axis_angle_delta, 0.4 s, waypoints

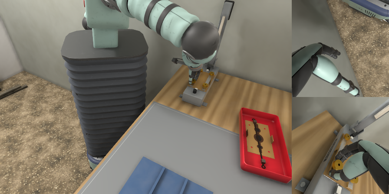R 372 -189 838, -1 -1 -100, 73 69 -1, 28, tips 14 19 105, 20 59 105, 6 60 106. L -103 383 500, -68 30 -67, -70 -1 71, 81, tips 13 10 103, 18 -89 104, 3 -89 105. Base. Camera -2 -906 1366, 15 75 -64, 98 -17 3

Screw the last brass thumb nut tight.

right position: 0.3 0.0 0.1; rotation: 0.02 0.00 1.00 40.4; gripper: 2.8; thumb: 0.1 0.0 0.0; index: 0.1 0.0 0.0; middle: -0.1 0.0 0.0
left position: 0.0 0.0 0.0; rotation: -0.91 0.42 0.07 0.1
base: 0.1 0.0 0.0
